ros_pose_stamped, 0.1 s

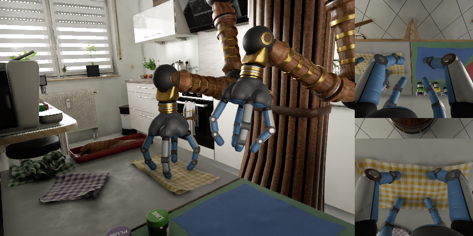R 594 19 779, 0 0 -100, 71 70 0, 99, tips 0 -59 179, 59 1 179, 0 60 179, -60 0 178. L 505 216 879, 31 0 -95, -67 71 -22, 69, tips 0 44 179, 45 0 179, 0 -44 179, -45 0 178. Base. Camera 1007 630 1100, -58 -79 -22, -80 60 -5
right_pose: {position: {x: 0.5942, y: 0.0185, z: 0.7787}, orientation: {x: 0.384, y: 0.923, z: 0.001, w: 0.002}}
right_gripper: {position: 0.0993}
right_thumb: {thumb_x: 0.0000, thumb_y: -0.0591, thumb_z: 0.1788}
right_index: {index_x: 0.0591, index_y: 0.0006, index_z: 0.1785}
right_middle: {middle_x: -0.0001, middle_y: 0.0598, middle_z: 0.1786}
right_ring: {ring_x: -0.0597, ring_y: -0.0002, ring_z: 0.1785}
left_pose: {position: {x: 0.5049, y: 0.2162, z: 0.8794}, orientation: {x: -0.378, y: 0.913, z: -0.058, w: 0.144}}
left_gripper: {position: 0.0692}
left_thumb: {thumb_x: 0.0000, thumb_y: 0.0445, thumb_z: 0.1786}
left_index: {index_x: 0.0449, index_y: 0.0003, index_z: 0.1786}
left_middle: {middle_x: 0.0000, middle_y: -0.0443, middle_z: 0.1787}
left_ring: {ring_x: -0.0450, ring_y: -0.0002, ring_z: 0.1785}
base: {forward: 0.0000, left: 0.0000, turn_left: 0.000}

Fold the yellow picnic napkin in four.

right_pose: {position: {x: 0.5842, y: 0.0182, z: 0.7763}, orientation: {x: 0.384, y: 0.923, z: 0.001, w: 0.002}}
right_gripper: {position: 0.0997}
right_thumb: {thumb_x: 0.0000, thumb_y: -0.0597, thumb_z: 0.1790}
right_index: {index_x: 0.0595, index_y: -0.0005, index_z: 0.1787}
right_middle: {middle_x: 0.0000, middle_y: 0.0598, middle_z: 0.1786}
right_ring: {ring_x: -0.0598, ring_y: -0.0002, ring_z: 0.1784}
left_gripper: {position: 0.0693}
left_thumb: {thumb_x: 0.0000, thumb_y: 0.0446, thumb_z: 0.1786}
left_index: {index_x: 0.0450, index_y: 0.0003, index_z: 0.1786}
left_middle: {middle_x: 0.0000, middle_y: -0.0444, middle_z: 0.1787}
left_ring: {ring_x: -0.0452, ring_y: -0.0002, ring_z: 0.1784}
base: {forward: -0.0001, left: 0.0000, turn_left: 0.000}
